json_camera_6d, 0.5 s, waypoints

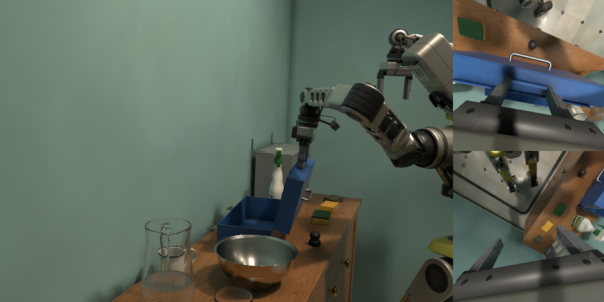R 615 -203 1653, -3 99 16, -93 3 -36, 110. L 242 38 1440, -12 98 18, -28 14 -95, 70. Camera 526, 3 -99 -16
{"right": {"position": [0.615, -0.203, 1.653], "rotation": [0.364, 0.157, -0.918, -0.931, 0.031, -0.364], "gripper": 0.110}, "left": {"position": [0.242, 0.038, 1.440], "rotation": [0.953, 0.164, -0.255, -0.279, 0.144, -0.949], "gripper": 0.070}}

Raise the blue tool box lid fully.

{"right": {"position": [0.615, -0.203, 1.653], "rotation": [0.364, 0.157, -0.918, -0.931, 0.030, -0.364], "gripper": 0.110}, "left": {"position": [0.250, 0.039, 1.439], "rotation": [0.954, 0.158, -0.256, -0.278, 0.145, -0.949], "gripper": 0.066}}
